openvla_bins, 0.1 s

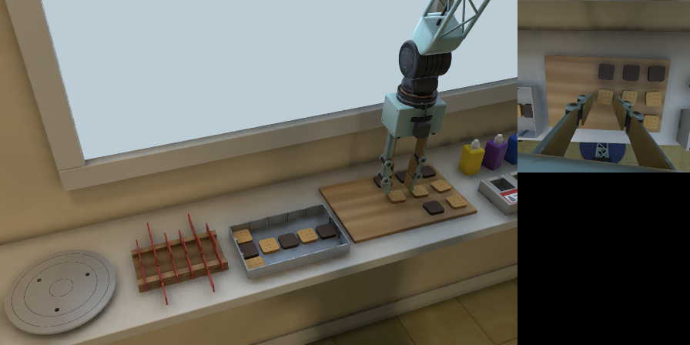R 360 24 1306, -1 81 59, 98 -12 18, 52. Camera 873, -1 -80 -60

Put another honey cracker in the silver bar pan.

128 129 129 128 128 128 76
